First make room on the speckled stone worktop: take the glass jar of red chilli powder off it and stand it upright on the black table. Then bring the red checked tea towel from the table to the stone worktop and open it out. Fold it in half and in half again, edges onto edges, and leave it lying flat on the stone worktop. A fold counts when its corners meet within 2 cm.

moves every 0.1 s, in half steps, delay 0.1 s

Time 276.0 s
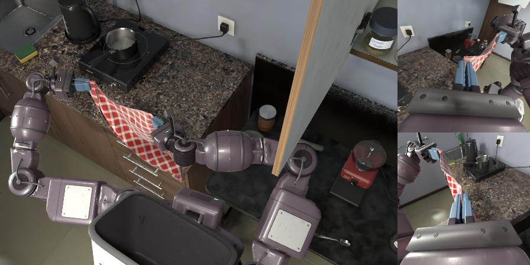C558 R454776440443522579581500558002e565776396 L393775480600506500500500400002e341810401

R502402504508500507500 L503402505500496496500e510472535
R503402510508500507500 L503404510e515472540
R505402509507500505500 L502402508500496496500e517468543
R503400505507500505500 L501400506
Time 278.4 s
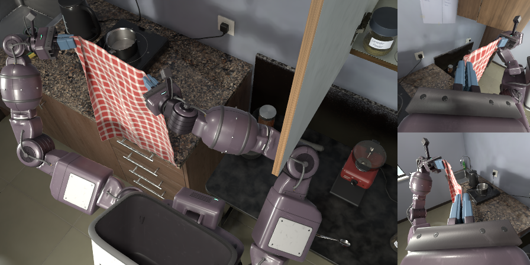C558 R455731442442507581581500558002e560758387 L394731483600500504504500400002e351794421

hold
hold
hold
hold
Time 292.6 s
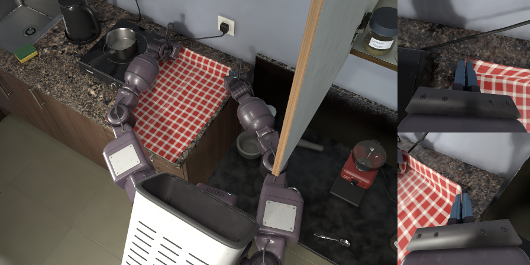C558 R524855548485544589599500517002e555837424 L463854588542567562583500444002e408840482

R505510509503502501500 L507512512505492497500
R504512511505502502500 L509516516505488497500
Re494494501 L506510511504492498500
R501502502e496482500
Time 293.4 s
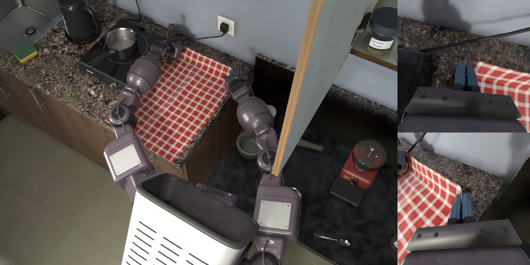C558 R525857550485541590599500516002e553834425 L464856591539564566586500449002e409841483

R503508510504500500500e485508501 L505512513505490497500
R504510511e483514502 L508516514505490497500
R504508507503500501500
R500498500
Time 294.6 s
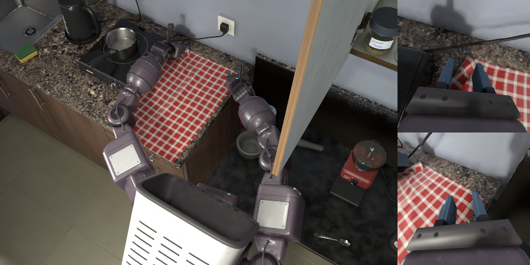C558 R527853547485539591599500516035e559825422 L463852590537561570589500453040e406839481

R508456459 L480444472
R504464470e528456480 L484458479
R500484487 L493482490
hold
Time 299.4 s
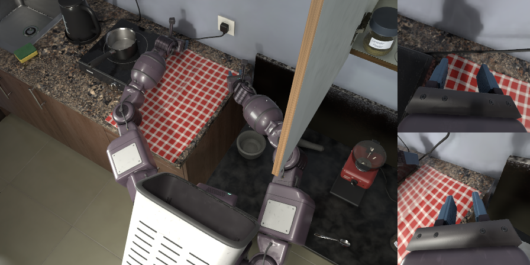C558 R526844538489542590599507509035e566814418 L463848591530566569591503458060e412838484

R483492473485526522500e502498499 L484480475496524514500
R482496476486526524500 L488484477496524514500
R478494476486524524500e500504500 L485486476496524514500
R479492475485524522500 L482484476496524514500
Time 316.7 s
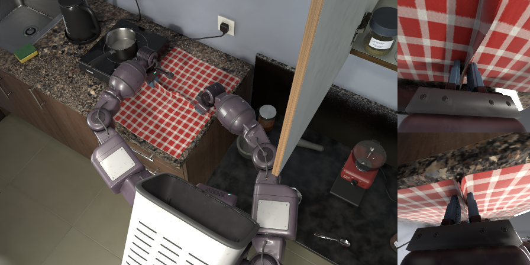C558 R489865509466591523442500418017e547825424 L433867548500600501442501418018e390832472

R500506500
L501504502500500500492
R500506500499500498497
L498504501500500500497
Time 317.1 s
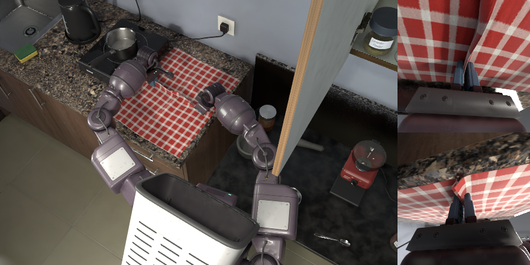C558 R489865509467591523442500418003e547825424 L433867548500600500442500418006e391832473

R501506502500500500505
L500504500500500500505
hold
hold
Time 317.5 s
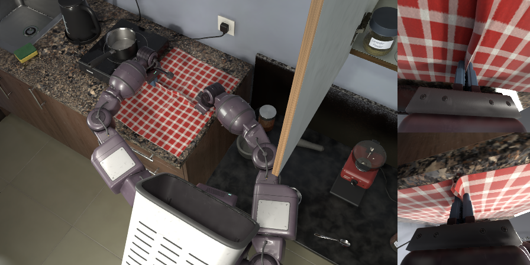C558 R489865509467591524442500418006e547825424 L433867548500600500442500418002e390832472

R501506502500500500495 L501504502500500500495
hold
hold
hold
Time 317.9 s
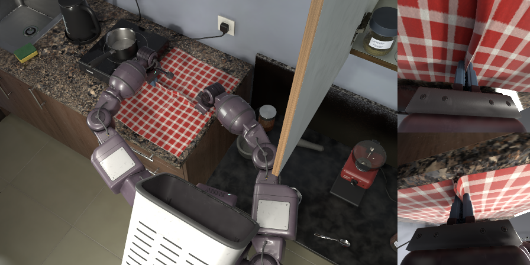C558 R489865509467591524442500418002e548825424 L433867548500600501442501418002e390832472

hold
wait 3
R500480500 L500478500
R501454502 L500452500
R502436504504498498500 L500436500502498499500
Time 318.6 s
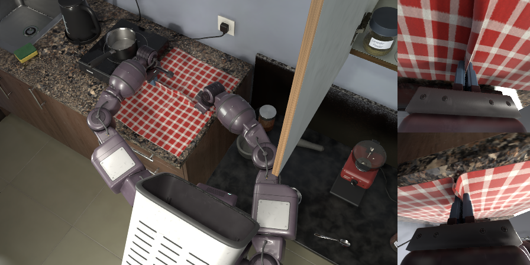C558 R489861510467591523442500418002e547823424 L433862548500600500442500418002e391831473

R505436504507496496500e487466493 L502438499508496498500
R509444513517492493500e499460489 L507444501515492494500
R515448519527488490500e512464489 L510446501522488490500
R518446520532486487500 L510444501527486487500
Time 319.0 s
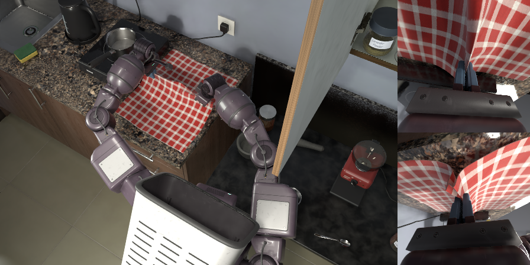C558 R491848512470590533448513416002e546815422 L434849548504599511448511416002e390828471

R519446522534486486500 L510444501530486488500
R517446523532486487500 L510446501528486489500
R520446523532486487500e518488495 L512444500527486487500
R521444525533486489500 L512442500527486487500
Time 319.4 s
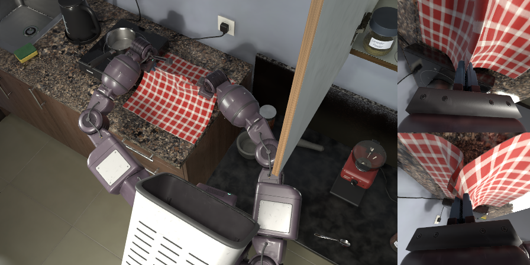C558 R495836517474582550459538417002e550810420 L436837548510594532459534415002e385825467

R522442527533486489500 L513440500527486487500
R524438528530486488500e509496500 L513438500528486489500
R526436531528488489500 L513438500527488490500
R531438536528488489500 L515436499524488489500
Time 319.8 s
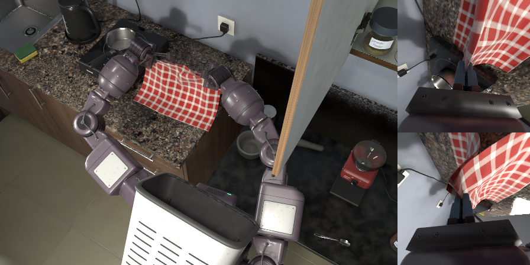C558 R500823523475572565471558424002e552809419 L439824548513585552471553421002e382823464

R533432535528488489500 L516432496524488489500
R531430536528488489500 L515430494524486489500
R532432537528488489500 L516432496524486489500
R532434537528488489500 L517434498525488491500
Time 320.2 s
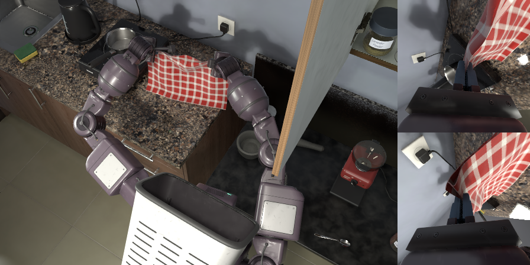C558 R507808530474559576484575436002e549807419 L442809547514573567483568429002e384822465

R530436534527490490500 L516438496525490491500e509494504
R518458520517494493500 L509460495515492494500e504492500
L502486499
L501502502500500500500
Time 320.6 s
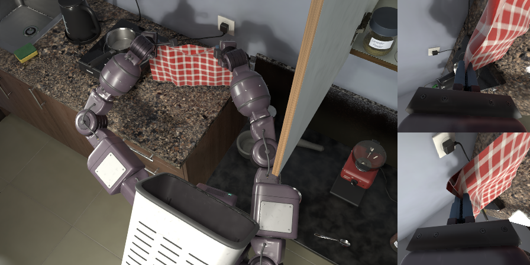C558 R511799535472551582491583445002e544806419 L445799546513564575490577436002e385821466

R502504504
hold
hold
hold
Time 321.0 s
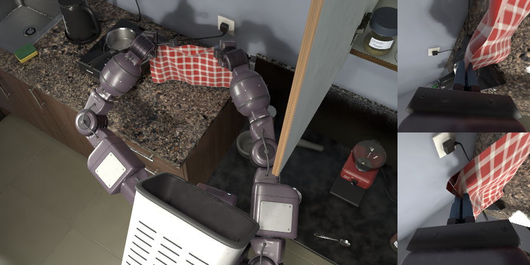C558 R511799535472551582491583445002e543806419 L445800546513564575490576436002e385821466

hold
R503502501 L501502502
L501502502
hold
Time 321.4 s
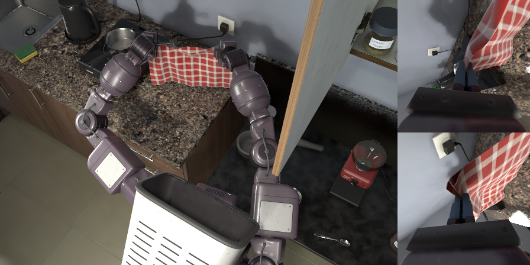C558 R512799535472551581490583445002e544806419 L445800547513565575490576436002e385821466

hold
hold
R500500500
hold
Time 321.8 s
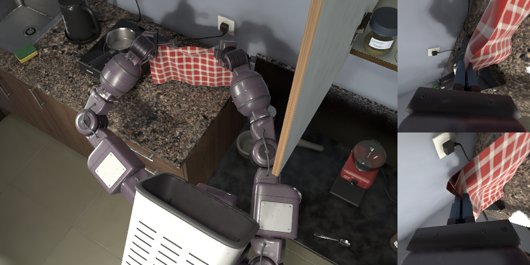C558 R512799535472551581490583445002e544806419 L445800547513565575489576436002e385821466

hold
hold
hold
hold
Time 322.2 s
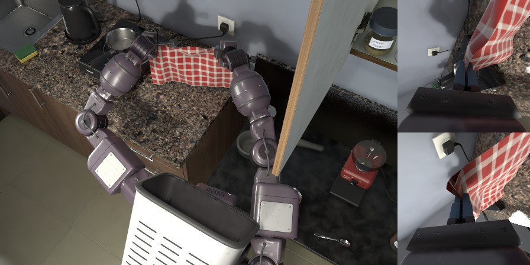C558 R512799535472551581490583445002e544806419 L445800547513565575489576436002e385821466

hold
hold
hold
hold
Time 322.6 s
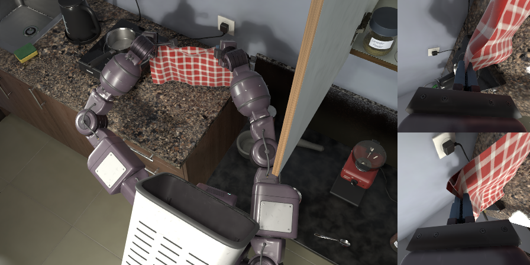C558 R512799535472551581490583445002e544806419 L445800547513565575489576436002e385821466

hold
hold
hold
hold
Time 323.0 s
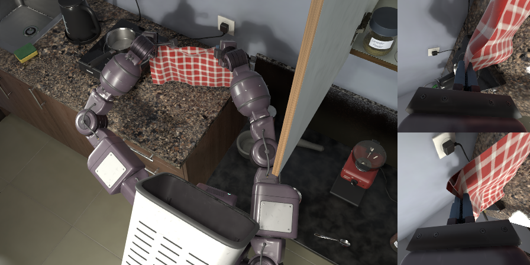C558 R512799535472551581490583445002e544806419 L445800547513565575489576436002e385821466

R495514491 L494514489502500499500
R491528480 L489528476
R493532465497498499500e574494489 L489530463498500501500
R493528454496498500500e574494485 L491528455494500501500
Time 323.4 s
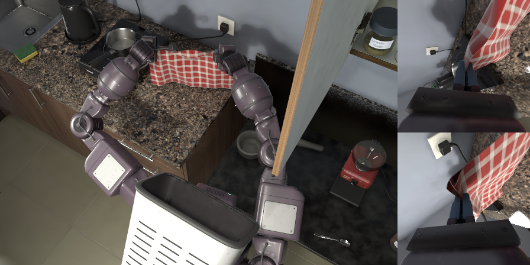C558 R510804531472552581491583444002e554806418 L443805542513564575489576436002e379820460

R492526447494500501500e565504490 L490526448494500501500
R493528449492500502500e557518492 L490526448494500501500
R494528451494498501500e550522496 L491528450494500501500
R493530449494498501500 L491530450493500499500
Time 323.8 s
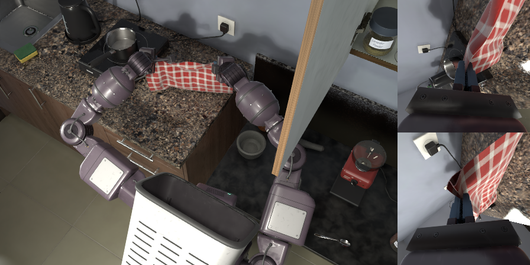C558 R508810520472555579490580441002e568809416 L441811531512568573489574433002e372817452

R492536452494500501500 L492538452491500500500
R491544455491500500500 L491544455489500501500
R492548456491500500500 L494548455488500502500
R495550457492500502500 L494550455488500502500
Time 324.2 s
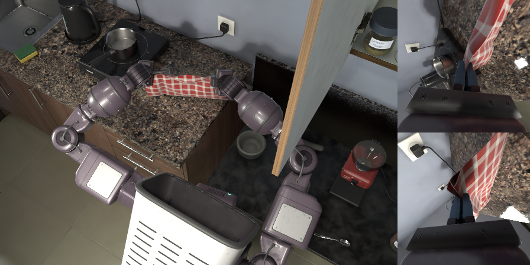C558 R507819510472559576489576436002e576811413 L439820521511573567488568428002e367815443

R494550455494500501500 L492550456488500502500
R492548456493498499500 L491550455488500502500e482498467
R492550456491498500500e526506488 L491550455489500501500
R495552457491500500500e522506490 L494550455489500501500
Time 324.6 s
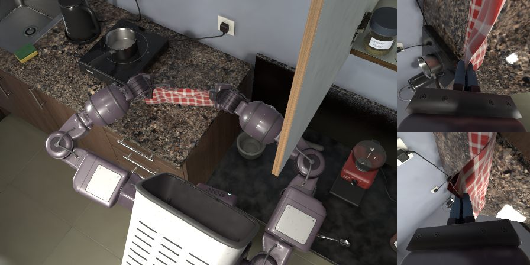C558 R505830501471563572489573432002e582814411 L438831511510578561487562423002e363814435

R494546455492500502500 L494548455488500502500
R492548456492500502500 L491548455488500502500
R492548456489500501500 L492548456485500501500
R494544455489500501500 L491546455485500501500
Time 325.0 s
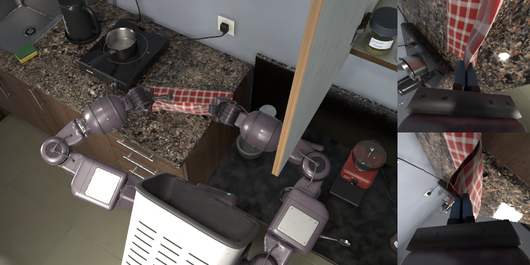C558 R504840491470567568488568428002e587818410 L436841502509584554486555417002e360812428

R494540455489500501500 L493544454486500503500e490500478
R494542455489500501500 L493544454486500503500
R492544456489500501500 L493544454485500501500
R491542455489498501500 L493542454485500501500
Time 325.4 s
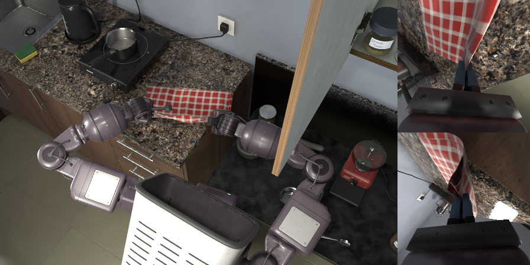C558 R502849481469571563487563423002e590821409 L435851492508589545486546412002e358812423

R493542454488498502500e511506494 L491542455486500503500
R494544455488500502500e509506495 L491544455484500504500
R492542456489500501500e508514498 L493544454483500502500
R493538458489500501500 L495540457485500501500
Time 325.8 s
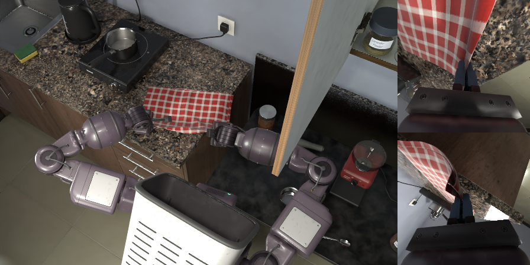C558 R500858471468576557486556418002e592823408 L433860482506594535485535408002e357810419

R497524474 L495524473
L497508490
R500500500497500499500
L501500502498500501500
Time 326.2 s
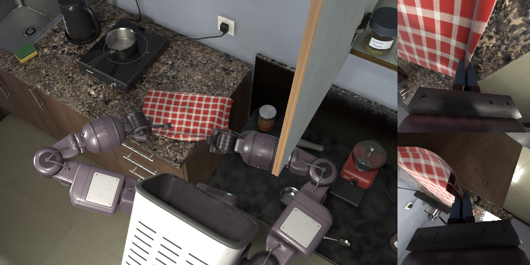C558 R500862468468577555486553416002e593825408 L432864478506595531485532407002e357810417

R500500500
hold
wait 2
R500498500 L499498498
R499498498
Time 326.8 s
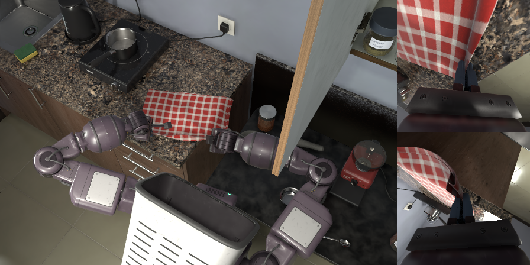C558 R500862468468578554486553416002e593824408 L432863478505595531484531406002e357810417

R499498498
hold
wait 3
R500500500500500500540 L500500500500500500540
R500500500500500500540 L500500500500500500540
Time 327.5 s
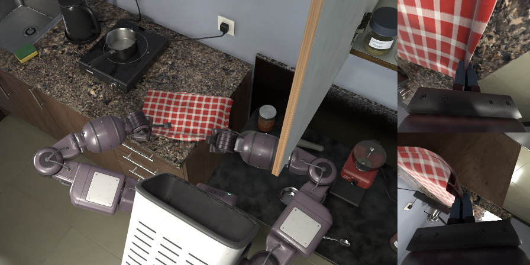C558 R500861468468578554486553416002e593824408 L432863478505595531484531406002e357810417

R500500500500500500540 L500500500500500500540
R500500500500500500535 L500500500500500500536
hold
hold
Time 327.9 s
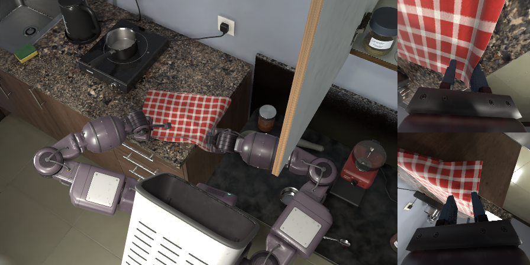C558 R500861468468577555486553416044e593824408 L432863478505595531484531406044e357810417

hold
hold
hold
hold
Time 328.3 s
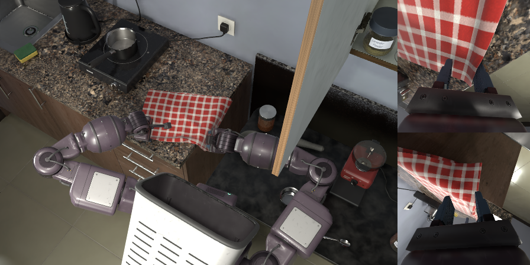C558 R500861468468578555486553416045e593824408 L432863478505595531484531406045e357810417

hold
hold
R503490494 L500490500496500500500
R508472485 L500472500488498502500e501508515
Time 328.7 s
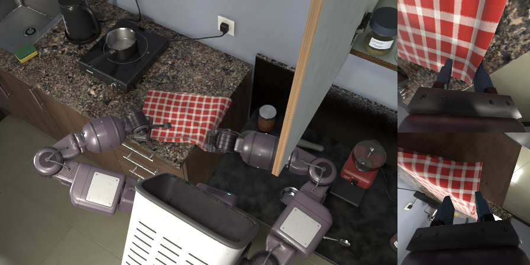C558 R500861468468578554486553416045e593824408 L432863478505595531484531406045e357810417

R513458477 L500460500481496503500
R513458477 L501458502479496503500
R506462481498506501520 L507464508480492502520
R495470487496516505500 L511472517485484501500
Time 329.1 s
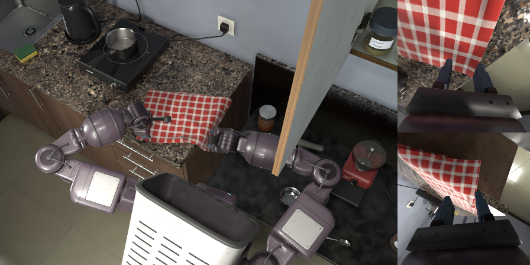C558 R502853463468577555486553417045e596819404 L432855478503598518487518403045e359811423

R485480494493524508500e481476506 L516480525488476500500
R478488498491530509500 L522488531491472500500
R473492501490534510500 L525490534493470499500
R471494502490536510500 L526494536493468499500
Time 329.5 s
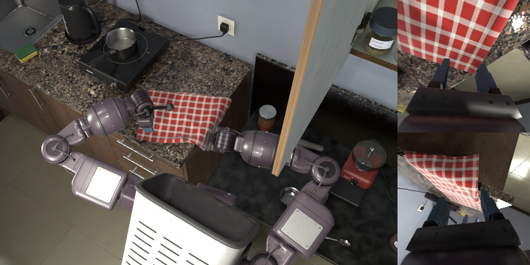C558 R499848462474579556467547418065e590815407 L436851484500600509505509401065e363811435

R472494504490536510500 L527494538493468499500
R471494502491534509500 L529494537493468499500
R471496505491534509500e458512527 L529494537492468498500
R471498509490534510500e454520529 L531498536492468498500
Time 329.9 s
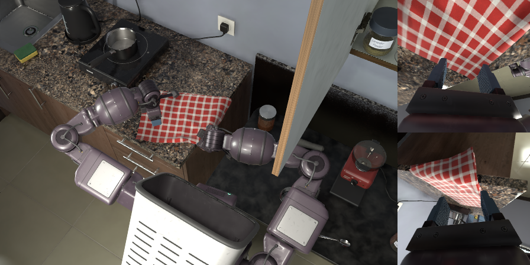C558 R493847463483581556443538427065e581814412 L443849492500600503529503404065e370814447

R470502512490534510500 L533500536495468498500
R468498513492534511500 L534500538500466500500
R466500514492534511500 L533502536500464500500
R468506517490534510500 L539506538500462500500
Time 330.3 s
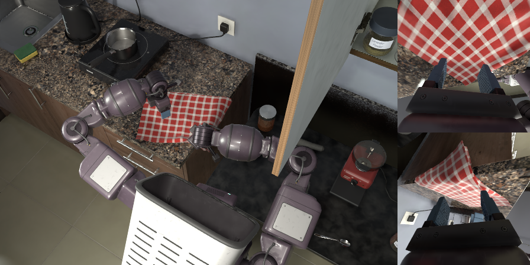C558 R486847465491584554423528443065e571815417 L450849500500600500552500414065e377820458

R468508520490534510500 L539506538500462500500
R466508521491534509500 L540506535502464499500
R467508523491534509500 L540506535502464499500
R467510523491534512500e449502512 L541508537500462500500e543522538
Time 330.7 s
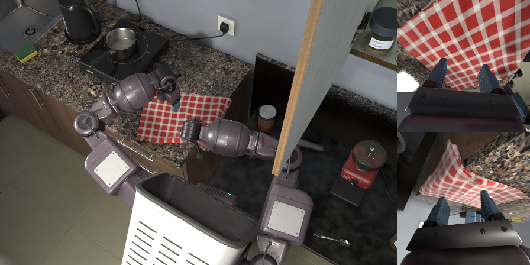C558 R479849470498587549409518463065e559816420 L458850508501600500574499432065e385826468

R467508523491534512500 L542510539500462500500e548518538
R464506522491534509500 L541508537501464502500
R466510521491534509500 L537510535501464502500
R470518521491534509500e454498503 L537514535502464499500
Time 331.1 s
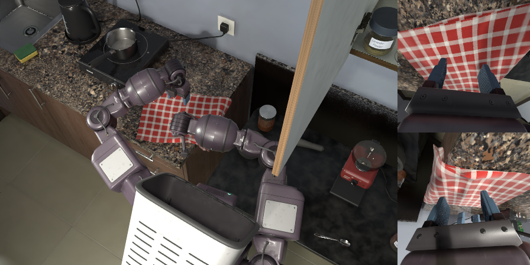C558 R471850475502591542401509487065e547817422 L467852516500600499590500455065e396831475

R478524519491534512500e458480498 L532522530502464499500
R483532514491534512500e465474494 L524530523500464500500
R491530509493526508500e477480495 L515528515500472500500
R497516504497512504500 L506518506
